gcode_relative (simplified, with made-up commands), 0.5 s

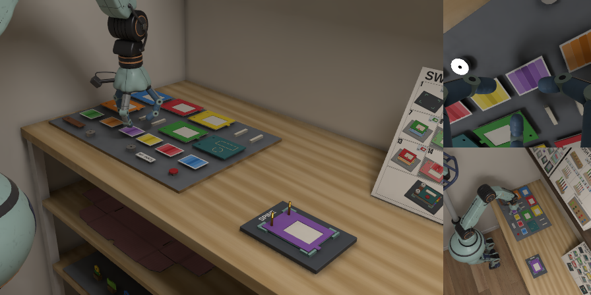R 440 127 56, 0 -1 -100, 84 55 0, 56, tips 0 -36 137, 31 18 137, -31 18 137. Base. Camera -264 -878 580, 64 62 -44, 70 -71 2

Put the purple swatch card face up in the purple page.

G91 G1 X2.5 Y20.7 Z-1.7 A0.2 B-0.1 C-0.8 S56.4
M100 (thumb) 0.0 1.0 0.9
